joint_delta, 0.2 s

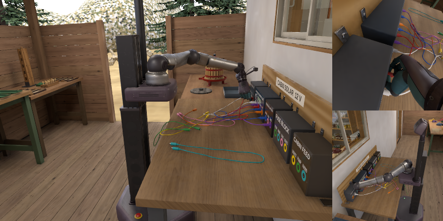R joints -60 89 -66 46 40 72 133, 633 322 844, 38 15 -91, -12 -97 -21, 0, tips 16 36 106, 18 58 107, 7 45 63, -10 43 56, -22 42 51. Torso joints 725. Base. Camera 314 -1286 1309, -16 94 -32, 99 15 -5

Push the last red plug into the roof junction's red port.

R515504499475497506505500t505525482i506476483m500500499r500500500l501499501 B500500500
